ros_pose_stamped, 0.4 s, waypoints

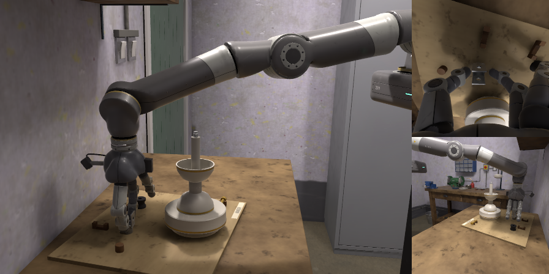R 823 -21 47, -1 -3 -100, -33 -94 3, 40, tips 0 -34 176, 30 122 160, 0 30 178, -30 124 157. Camera 856 937 482, -22 -94 -24, -97 23 1
pose: {position: {x: 0.8231, y: -0.0206, z: 0.0474}, orientation: {x: 0.986, y: -0.167, z: -0.001, w: 0.016}}
gripper: {position: 0.0399}
thumb: {thumb_x: 0.0000, thumb_y: -0.0336, thumb_z: 0.1764}
index: {index_x: 0.0303, index_y: 0.1219, index_z: 0.1596}
middle: {middle_x: 0.0000, middle_y: 0.0296, middle_z: 0.1784}
ring: {ring_x: -0.0303, ring_y: 0.1242, ring_z: 0.1569}

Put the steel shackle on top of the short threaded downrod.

pose: {position: {x: 0.8232, y: -0.0206, z: 0.0412}, orientation: {x: 0.986, y: -0.167, z: -0.002, w: 0.016}}
gripper: {position: 0.0403}
thumb: {thumb_x: 0.0000, thumb_y: -0.0328, thumb_z: 0.1764}
index: {index_x: 0.0303, index_y: 0.1245, index_z: 0.1567}
middle: {middle_x: 0.0000, middle_y: 0.0312, middle_z: 0.1784}
ring: {ring_x: -0.0303, ring_y: 0.1245, ring_z: 0.1566}
